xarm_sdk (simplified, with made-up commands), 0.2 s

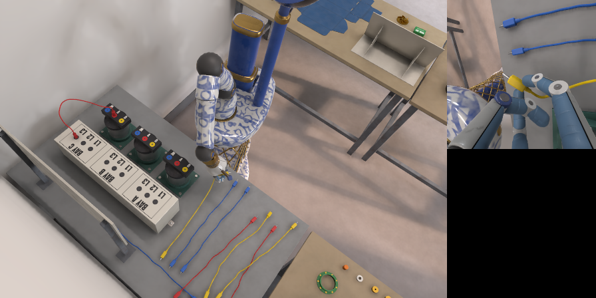R 370 155 90, -22 29 -93, 58 -73 -36, 19, tips 0 28 100, 13 2 145, -11 1 142. Base. Camera 1003 319 1488, -47 -13 -87, -42 91 8
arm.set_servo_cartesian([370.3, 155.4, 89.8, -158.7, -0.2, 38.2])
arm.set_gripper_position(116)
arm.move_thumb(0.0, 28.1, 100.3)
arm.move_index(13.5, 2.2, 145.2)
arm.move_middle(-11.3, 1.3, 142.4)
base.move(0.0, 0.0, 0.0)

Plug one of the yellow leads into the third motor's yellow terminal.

arm.set_servo_cartesian([364.7, 163.6, 110.3, -156.1, 0.2, 47.7])
arm.set_gripper_position(27)
arm.move_thumb(0.0, 28.1, 100.2)
arm.move_index(-0.4, 1.0, 138.7)
arm.move_middle(3.6, -0.9, 134.3)
base.move(0.0, -0.1, 0.0)
